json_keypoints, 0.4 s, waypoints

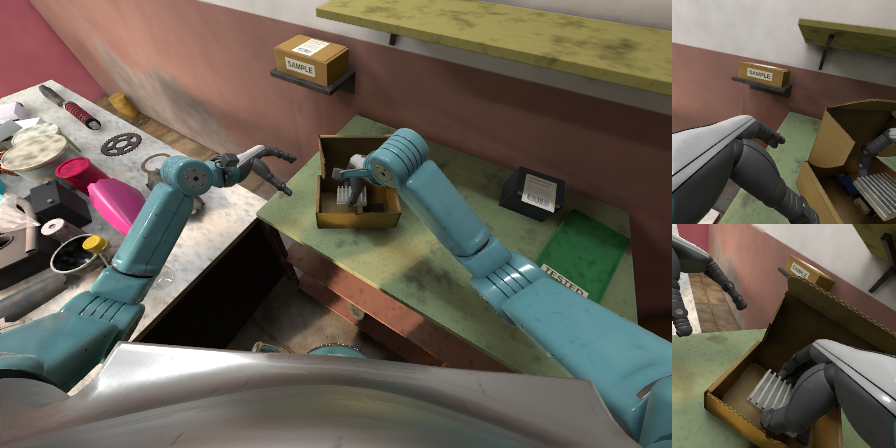R 514 -4 911, -6 23 -97, 100 9 -4, 46, tips 15 12 124, 21 73 125, 4 74 125. L 547 152 931, 10 -78 -62, -99 -11 -2, 96, tips 15 12 123, 21 -101 126, 4 -106 125. Base. Head 4 57. Camera 142 5 1339, 54 4 -84, 7 -100 0
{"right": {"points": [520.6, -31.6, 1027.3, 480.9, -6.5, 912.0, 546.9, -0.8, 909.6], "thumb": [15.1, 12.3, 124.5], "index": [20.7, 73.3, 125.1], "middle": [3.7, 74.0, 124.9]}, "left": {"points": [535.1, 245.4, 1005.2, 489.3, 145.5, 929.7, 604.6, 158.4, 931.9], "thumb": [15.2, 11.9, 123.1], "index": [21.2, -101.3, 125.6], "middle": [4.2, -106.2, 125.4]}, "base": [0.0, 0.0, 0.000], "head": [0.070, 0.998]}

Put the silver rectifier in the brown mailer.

{"right": {"points": [538.5, -11.2, 972.7, 506.0, 15.0, 857.1, 558.5, 19.5, 855.4], "thumb": [15.1, 32.3, 121.5], "index": [20.2, 61.3, 123.1], "middle": [3.9, 66.4, 122.5]}, "left": {"points": [535.5, 245.5, 1004.5, 489.8, 144.9, 930.0, 605.0, 157.8, 932.1], "thumb": [15.3, 12.0, 123.0], "index": [21.4, -105.5, 123.8], "middle": [4.3, -106.5, 125.3]}, "base": [-0.2, 0.3, 0.000], "head": [0.066, 0.999]}
